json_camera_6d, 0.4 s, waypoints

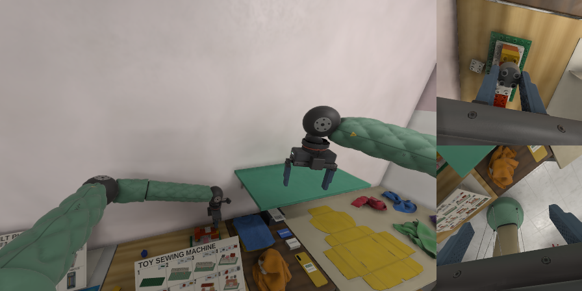R 290 127 486, 0 94 35, 99 6 -16, 110. L -16 459 862, 0 93 36, 20 35 -91, 30. Base. Camera 874, 0 -93 -36
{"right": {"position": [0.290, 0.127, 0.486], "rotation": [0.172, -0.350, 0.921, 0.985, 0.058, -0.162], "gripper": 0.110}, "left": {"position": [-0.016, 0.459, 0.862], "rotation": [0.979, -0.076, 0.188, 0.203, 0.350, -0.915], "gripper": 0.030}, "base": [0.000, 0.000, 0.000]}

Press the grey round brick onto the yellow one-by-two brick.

{"right": {"position": [0.290, 0.127, 0.486], "rotation": [0.172, -0.350, 0.921, 0.985, 0.059, -0.161], "gripper": 0.110}, "left": {"position": [-0.015, 0.466, 0.865], "rotation": [0.978, -0.078, 0.192, 0.207, 0.349, -0.914], "gripper": 0.018}, "base": [0.000, 0.000, 0.000]}
